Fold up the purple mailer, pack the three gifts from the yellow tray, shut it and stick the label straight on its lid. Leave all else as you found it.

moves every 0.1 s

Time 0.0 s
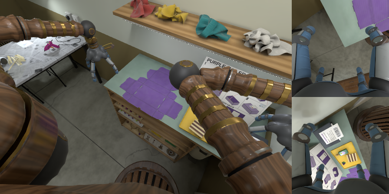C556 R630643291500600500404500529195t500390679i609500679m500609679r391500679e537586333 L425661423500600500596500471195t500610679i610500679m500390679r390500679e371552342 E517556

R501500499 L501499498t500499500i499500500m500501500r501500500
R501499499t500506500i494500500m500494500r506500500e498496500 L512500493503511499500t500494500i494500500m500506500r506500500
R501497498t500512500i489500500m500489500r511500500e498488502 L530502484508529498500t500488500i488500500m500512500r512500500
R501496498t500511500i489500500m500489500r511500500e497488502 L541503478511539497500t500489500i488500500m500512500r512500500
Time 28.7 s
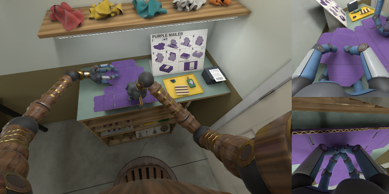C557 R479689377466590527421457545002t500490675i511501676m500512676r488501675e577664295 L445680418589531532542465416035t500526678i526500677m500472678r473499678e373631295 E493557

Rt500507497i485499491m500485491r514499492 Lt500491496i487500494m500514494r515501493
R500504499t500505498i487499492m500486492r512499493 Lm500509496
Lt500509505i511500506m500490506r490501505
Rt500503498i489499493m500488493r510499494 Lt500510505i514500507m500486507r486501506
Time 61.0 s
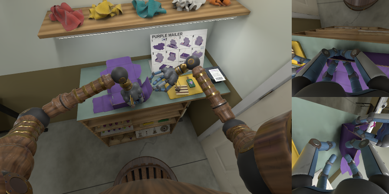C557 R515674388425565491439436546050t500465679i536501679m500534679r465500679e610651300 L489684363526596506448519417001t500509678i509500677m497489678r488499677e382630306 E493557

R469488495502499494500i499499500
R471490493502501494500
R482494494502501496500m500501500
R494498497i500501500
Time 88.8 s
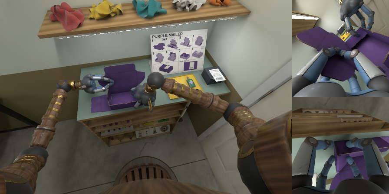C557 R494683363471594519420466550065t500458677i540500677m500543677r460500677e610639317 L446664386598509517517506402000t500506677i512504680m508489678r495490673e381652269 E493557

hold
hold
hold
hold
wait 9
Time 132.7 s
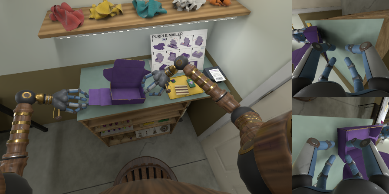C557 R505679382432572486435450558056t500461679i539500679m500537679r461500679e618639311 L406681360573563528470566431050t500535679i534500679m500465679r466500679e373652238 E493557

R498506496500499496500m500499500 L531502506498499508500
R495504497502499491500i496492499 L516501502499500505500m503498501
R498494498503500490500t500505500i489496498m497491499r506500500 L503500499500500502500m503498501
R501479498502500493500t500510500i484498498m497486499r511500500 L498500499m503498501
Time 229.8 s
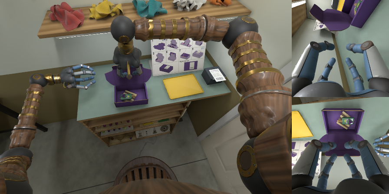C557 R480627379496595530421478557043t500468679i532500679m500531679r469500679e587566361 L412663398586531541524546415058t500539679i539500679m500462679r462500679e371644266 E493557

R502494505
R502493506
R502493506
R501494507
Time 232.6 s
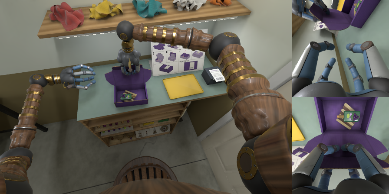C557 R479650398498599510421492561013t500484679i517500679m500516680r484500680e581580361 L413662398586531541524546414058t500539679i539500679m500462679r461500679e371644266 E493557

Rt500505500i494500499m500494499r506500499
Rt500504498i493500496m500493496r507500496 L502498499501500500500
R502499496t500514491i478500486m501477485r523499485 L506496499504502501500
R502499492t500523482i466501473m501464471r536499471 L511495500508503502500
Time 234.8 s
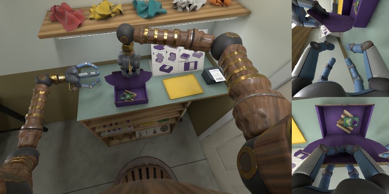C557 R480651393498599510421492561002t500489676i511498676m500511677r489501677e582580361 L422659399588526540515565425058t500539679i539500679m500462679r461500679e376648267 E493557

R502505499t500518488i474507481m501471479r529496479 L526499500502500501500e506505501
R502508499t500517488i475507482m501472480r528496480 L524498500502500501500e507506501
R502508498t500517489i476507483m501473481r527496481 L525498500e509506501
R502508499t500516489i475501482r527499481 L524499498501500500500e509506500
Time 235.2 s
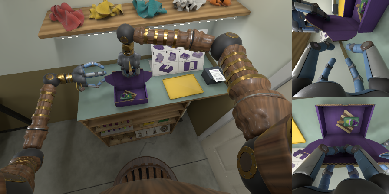C557 R479651394498599511420492560002t500489676i511499676m499511677r489501677e582581361 L433658400588525541515567427058t500539679i539500679m500462679r461500679e379651267 E493557

Rr526499481 L514500488501502500500e505505494
Rt500515490i476501483m501474482r526499482 L504499478501505500500e500503491
L507498475500511500500
L516498477500517499500
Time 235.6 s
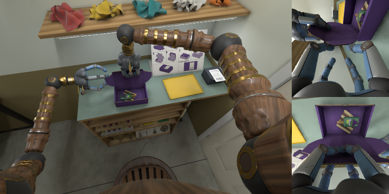C557 R479651394498599510420492560003t500488676i510498676m499511677r489501677e582581362 L437658392591525534509567427058t500539679i537497678m500462679r461500679e380652265 E493557

Rm501475482r525499482 L523499484500518499500i502504501
L528500490501516500500
L531500496502510501500i505505502e501493520
L531499502503505501500t500497500i502503502m500503500r504500500e504498514
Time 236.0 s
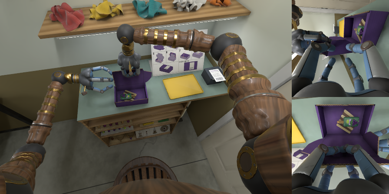C557 R479651394498599510421492560003t500488676i510498676m499511677r489501677e582581361 L448659387596524514494568427058t500539679i535500678m500462679r461500679e379649272 E493557

L528499504504502501500t500495500i498500502m500505500r506500500e506501510
L523499504503500501500t500495500i496498501m500506500r506500500
L516499503t500495500i495498500m500506500r506500500
L510499501t500495500i499499500m500506500r506500500
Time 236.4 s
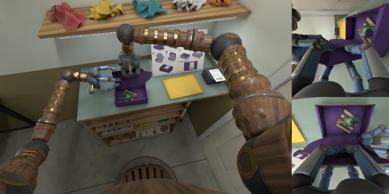C557 R479651394498599510420492560003t500489676i510498676m499511677r489501677e582581361 L457658388596524513492571430046t500533679i533501679m500467679r468500679e382650275 E493557

L505499501t500495500i500499500m500506500r506500500
Lt500495500m500506500r506500500
L501499501t500495500m500506500r507500500
L501499501t500500499m500501499r507500499
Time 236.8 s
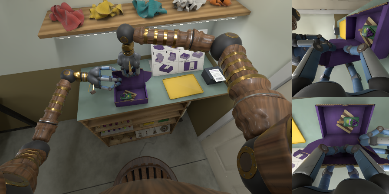C557 R479651394498599510420492560003t500489676i510498676m499511677r489501677e582581361 L458658389596524513492571430035t500528679i533501679m499473680r475500680e382650275 E493557

L501499501r507500499
Lt500494497i493500497m501508496r507500496
Lt500485494i482500492m501519491r516500491
Lt500479490i473499485m500528485r524501484
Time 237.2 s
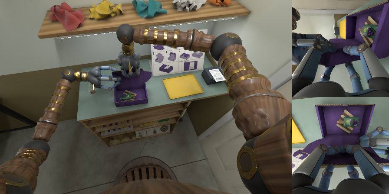C557 R479651393498599510420492560003t500489676i510498676m499511677r489501677e582581361 L458658389596524514492571430025t500524677i527501677m499479677r481499678e382649276 E493557

Lt500485492i479499489m501523487r522502486
Lt500491495m503519488r520503487
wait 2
Li492497495r519504488
Lt500494496
Lt500494497i491496495
hold
Lr518505488
hold
Li491495494
hold
Lt499494497m504518489r518506488
Lt499494497i490495494
Lt499494497i490494494
Lt499494496
Lt499494496i490494493
Lt499495497m505518488r518507489
Lt499495497i490493493
Lt499495497
Lt499495497r518507488
Lt499495497i489493493
Lt499495497r518508488
Lt499495497i489492492
Lt499496498i492496494m504514491r514504491
L499499498t500499499i497498498m501505497r505502497
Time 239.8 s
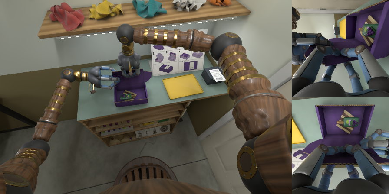C557 R479651393498599510420492560003t500488676i510498676m499511677r489501677e582581361 L458658389596524514492571430010t500515674i514502671m498486674r486499675e382649276 E493557

L498499497t500501500i501500500m500499500r499500500
L498499496t500501500m500499500r499500500
L497498495t500502500i503500501m501499500r499501500
L497498496t500502500i503500501m502499499r499502499
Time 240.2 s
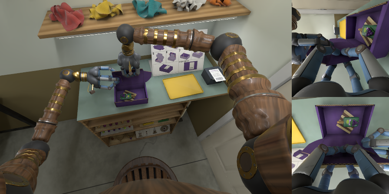C557 R479651393498599510420492560003t500488676i510498676m499511677r489501677e582581361 L457658388596524514492571430017t500518674i516502671m495482676r481497677e382650275 E493557

R502507499t500512493i482501489m501481488r519499488 L497498496t500507501i509499502m503493500r494502499
R502502498t500504498i494500497m500493497r507500497 L496498495t500518503i521498505m504483501r482503500
R502498496t500499500i501500500m500501500r499500500 L496498495t500519503i529497506m505477502r477504501
R501498496t500499500 L495498496t500513503i529497506m505478502r479503502
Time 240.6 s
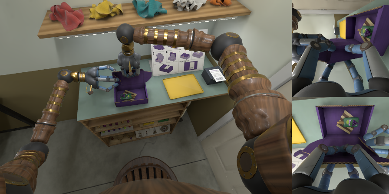C557 R479650392498599510420492560007t500487677i512498677m499513678r487501678e582580361 L455657387596524514492571430053t500536677i540501677m500463677r463500677e381650273 E493557

Rt500498499i501500499m501501499r499500499 L495498496i523497504m501491502r492501502
Rt500498499i502500499m501501499r499500499 L492498496t500502501i509499502m500500501r500500501
Rt500494500i506500500m501506500r494499500 L488498497i494501500m499504501
Rt500486501i513501501m501515500r487499500 L482499499t500501500i488501499e492493502
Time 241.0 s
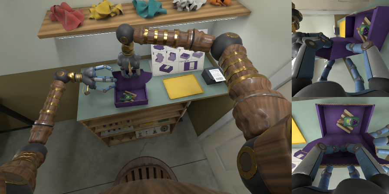C557 R479650392498599510420492560015t500482677i516498676m499517677r483501677e582580361 L450657386596524514492571430060t500539679i550500680m501459679r459501678e380650272 E493557

Rt500481502i518501502m501523500r482499501 L478500499i488501499e490491503
Rt500482501i520502502m501522501r481499501 L472500497i491500499e490491501
R502497498503499500500t500489501m500513501 L468498494501500502500t500498500i498501499m500503500r501499500e488492498
R502488494515500502500r492500501 L474486484503499511500t500495500i500502499m500505500r504499500e482491486
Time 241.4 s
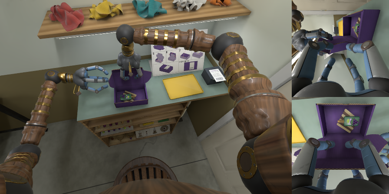C557 R480649392498599515420489559057t500462678i536500678m500539678r464500678e583580360 L437656384595527514490571431058t500539679i543499679m500461679r460500678e376647270 E493557

R503479489527500504500m500500501 L483473474506497520500m500505500e475488477
R504471481528500504500 L491464469508496526500t500495500m500505500r504500500
R505468475521500503500 L496462469508496528500t500496500m500504500r504500500
R504468474515500502500 L507462476507495529500r504500500
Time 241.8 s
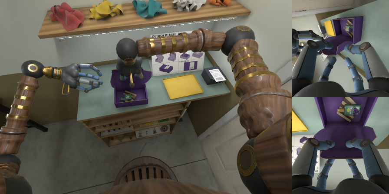C557 R481636385493587549421465551058t500461679i538500678m500539679r461500679e589574361 L433642373577559526467570437046t500532679i545500679m500467679r465500678e364641260 E493557

R504470474511500502500i501500500e500483502 L521462485507493531500r504500500
R513478482505498505500e520481496 L527465491506493528500t500495498i492500498m500508497r506500498
R527490494497495509500e552495483 L526471493505494522500t500500501i498500500m500501500r501500500
R536497501492493512500e573511471 L525475494505495519500t500501501i493500501r500500501
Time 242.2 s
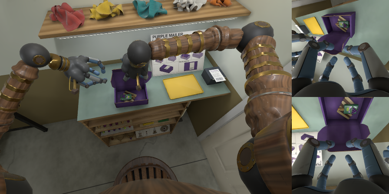C557 R488630379482584552423455546058t500461679i539500678m500539679r461500679e600569357 L442630369545581538447559439040t500530679i542500678m500471678r469500678e354624269 E493557

R538499502491492514500e577520462 L521480494504496515500i491500501
R538499502491491514500e572521456 L511488496503497508500t500495497i492500497m500507497r508500497
R536498502491491514500e567522451 L502496498501499502500t500501500i493500500m500499500r500501500
R535499502491491515500e561525446 Lt500501500
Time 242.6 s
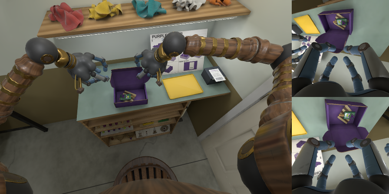C557 R502628379459583537428445543058t500461679i539500678m500539679r461500679e630576339 L445625368535584543443555439038t500530678i533500678m500472678r471500678e350615278 E493557

R538502505490491517500e553529442 Lr496500502
R541505508489491519500e545532441 Li499500500
R541510512489491520500 L508500501501499503500
R537519518489492522500 L523502506503496509500
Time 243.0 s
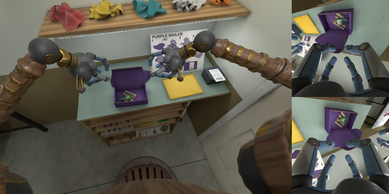C557 R518632383434573518439434543058t500461679i539500678m500539679r461500679e650589315 L447625369531584544443554438043t500531679i531500679m500469678r468500679e351615280 E493557

R534527523489493523500 L535504509504493513500e517478554
R531531525489494523500 L539504511505492514500
R528532525489496523500 L539503511505492515500
R517532527490504522500 L538503509505492515500
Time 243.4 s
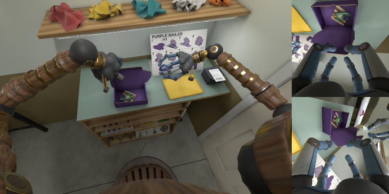C557 R530644393411546502462424552058t500461679i539500678m500539679r461500679e645616301 L463627374507585552439545435043t500531679i531500679m500469679r468500679e362605305 E493557

R504530530490515519500e474547485 L538503508506492515500e546465562
R495529532490523516500e475542483 L531502506505494512500e538460550
R490529534490528515500e473542480 L514500502503497506500e520476525
R488523528491525512500e476534483 L502499499
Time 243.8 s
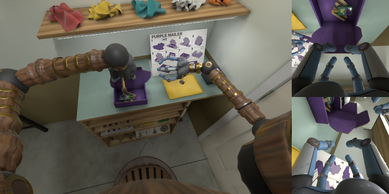C557 R527657409407525527502428570058t500461679i539500678m500539679r461500679e633636293 L472628377491582557438540433043t500531679i531500679m500469679r468500679e377592325 E493557

R492510514496514506500e487517492
R497501503e496504498
Re500499502
hold
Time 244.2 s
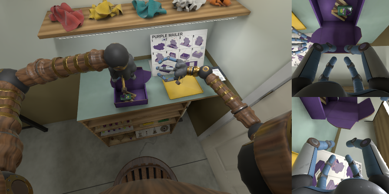C557 R527658412409522534509430571058t500461679i539500678m500539679r461500679e631640291 L473628377492582557438541433043t500531679i531500679m500469679r468500679e377592325 E493557

hold
hold
R496498499 L497499498
L496500498
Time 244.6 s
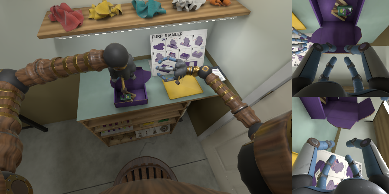C557 R526658412409522534509430571058t500461679i539500678m500539679r461500679e631640291 L472628377492582557438540433043t500531679i531500679m500469679r468500679e377592325 E493557

R497499499
hold
L500499499
R500499499
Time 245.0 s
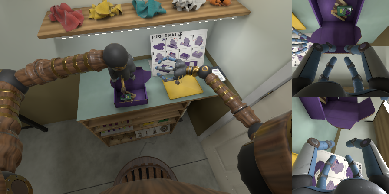C557 R526658412409523534509430571058t500461679i539500678m500539679r461500679e630640291 L472628377492582557438540433043t500531679i531500679m500469679r468500679e377592325 E493557

L498499507495500500500e497487503
L495498519486500498500e497474506
L494504524484500497500e500483505
L495518522487500497500i499500500r501500500e504502502
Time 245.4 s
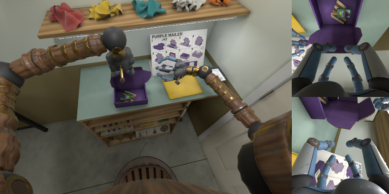C557 R526658412409523534509430571058t500461679i539500678m500539679r461500679e630640291 L471630384494591541439529426043t500531679i531500679m500469679r468500679e377585327 E493557

L496528519490500498500t500496500i495500500m500504500r505500500e505513500
L496531517491500498500e506514500
L497532514488500498500t500496500i495500500m500505500r506500500
L497533511482500497500t500496500i495500500m500505500r506500500
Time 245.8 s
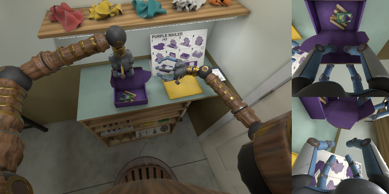C557 R526658412409523534509430571058t500461679i539500678m500539679r461500679e631640291 L470645391496597523440516422034t500527679i526500679m500473679r474500679e380591327 E493557

L498524507484500497500t500496500i495500500m500505500r506500500
L499511502t500496500i495500500m500505500r500500499
L499501499499500500500t500496500i494500500m500505500
L499498498500500500500t500496500i494500500m500505500r497500500
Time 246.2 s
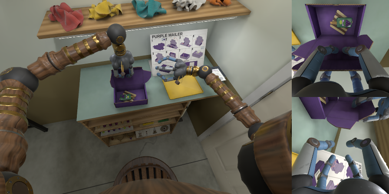C557 R526658412409523534509430571058t500461679i539500678m500539679r461500679e631640291 L469650392498599512440508421024t500522679i520500679m500479679r476500678e383594328 E493557

L499498499t500496500i494500499m500505500
L499499499499500500500t500496500i494500499m500501499
Lt500496500i494500499m500500499
L499499499t500496500i495500500
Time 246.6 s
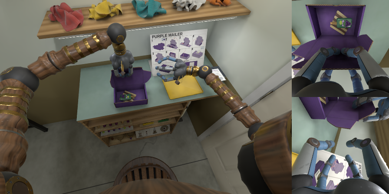C557 R526658412409523534509430571058t500461679i539500678m500539679r461500679e631640291 L469650392498599511440507420017t500517679i513500679m500480678r475500679e384593329 E493557

R499499499499500499500 L499499498500500499500t500495500i495500500m500499500
R499499499498500499500 Lt500495500i495500500
R498500499497500500500 L499500498t500495500i495500500
R498501500497500500500 Lt500495500i495500500
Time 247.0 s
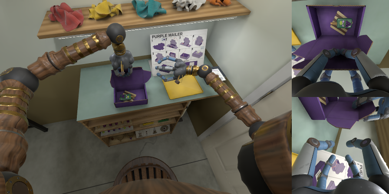C557 R526659412409524533509432573058t500461679i539500678m500539679r461500679e631639292 L469650392499599511440508420013t500512680i510499680m500479679r475500679e383594329 E493557

R499500500497500499500 L499500498t500494499i499501499
R499500500497500499500 L500500497t500497498i495501497m500502499r503500499
Lt500496497i493502496m501505498r505500498
L499500498m501505498
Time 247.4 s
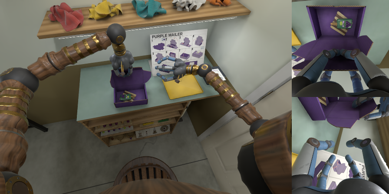C557 R526659412409526532508435575058t500461679i539500678m500539679r461500679e632637293 L470650392499599511440508420011t500510679i509498680m499480678r477500678e383594328 E493557

Lt500496498i492502497m501505498r504500499
Lr503500499
hold
Lt500497498i493501496
hold
Li494501496
hold
hold
hold
Li494500497
Lt500498498
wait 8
Li495500497
hold
hold
hold
Li495499497
hold
Lt500498498
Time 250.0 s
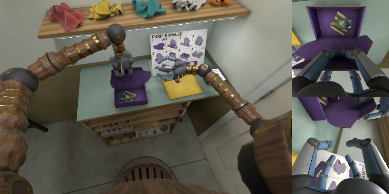C557 R526659412409526532508435575058t500461679i539500678m500539679r461500679e632637293 L469650392499599510440508420011t500511678i509498679m499480678r479499678e383594328 E493557

hold
Lt500498499
Lt500498499
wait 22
R491499497499500500500 L499499500
R484499496 L499499502
R481499496499500500500 L499499502
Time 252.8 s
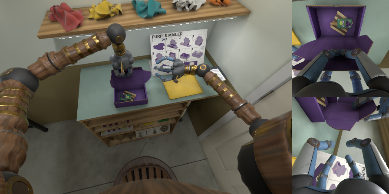C557 R523659412409526532508435576058t500461679i539500678m500539679r461500679e631638294 L469650392499599510440507420011t500511678i510498679m499481678r479499678e383594329 E493557

R481500497 L499499501
R482499497499500500500 Lt500499499
R482499496e497496511 L499499499
R482499496499500499500e498495511
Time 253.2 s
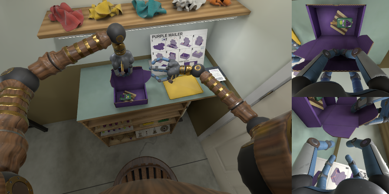C557 R515659411409527531508437577058t500461679i539500678m500539679r461500679e630637297 L469650393499599510440507420012t500512678i510498679m499481678r479499678e384594329 E493557

R483499496e496497510 Lt500498499
R489499497
hold
hold
hold
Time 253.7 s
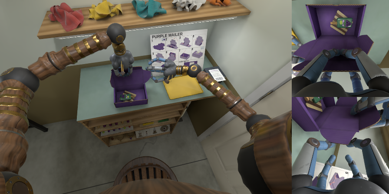C557 R510659410409528531508437577058t500461679i539500678m500539679r461500679e630636299 L469650393499599510440508420011t500512678i509498679m499481678r479499678e384594329 E493557

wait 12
L499499500i496498497
Lt500503500i501498499m501502499r501501500
L499499500t500510500i510499500m501499500r499501501
L499499500t500513500i515499500m501497500r498501501
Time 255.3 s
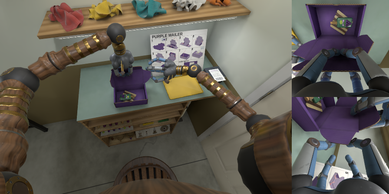C557 R510659410409528531508437577058t500461679i539500678m500539679r461500679e630636299 L469650393499599510440508420015t500515678i512498679m499481678r479500678e384594329 E493557

L499499500t500510501i514500501m501496501r498500501
Lt500504501i508501501
Lt500498500i497501500m500504500r504500500
Lt500496500i495501500m500505500
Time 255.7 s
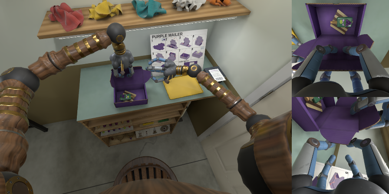C557 R510659410409528531508437577058t500461679i539500678m500539679r461500679e629636299 L469650394499599510440508420027t500524679i524498679m500478679r478500679e384594329 E493557

Lt500496500i495501500m500506500r505500500
Rt500500501 Lt500497500i495501500m500505500r505500500
Lt500496500i494501500m500506500r505500500
Lt500496500i494500499m500506499r505500499
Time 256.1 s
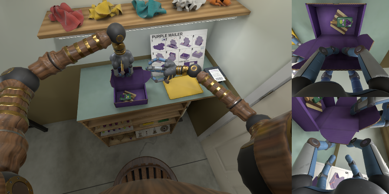C557 R510659410409528531508437577058t500461679i539500678m500539679r461500679e629637299 L469650394499599511440508420016t500519679i517499680m500484680r484500679e384594329 E493557

Rt500500499 Lt500496500i493501499m500506499r506500499
Lt500495500i498500499m500501499r501500500
Lt500495500i499500499
Lt500500499i496499498m501503498r503500498
